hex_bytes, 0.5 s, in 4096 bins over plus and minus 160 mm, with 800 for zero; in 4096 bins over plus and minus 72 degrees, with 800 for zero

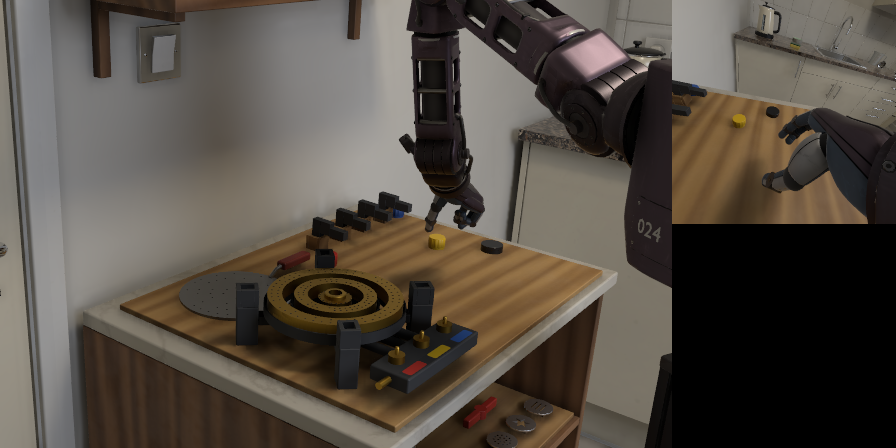R 207 500 1400, -22 91 36, 85 0 52, 50, tips 13 8 105, 20 71 106, 6 70 105, -8 33 56, -18 33 50. Base. Camera 613, 2 34 94, 100 -5 0

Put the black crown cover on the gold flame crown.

9A0D7AA0C759777984609800800800800800800800800800800800800800800800800800800
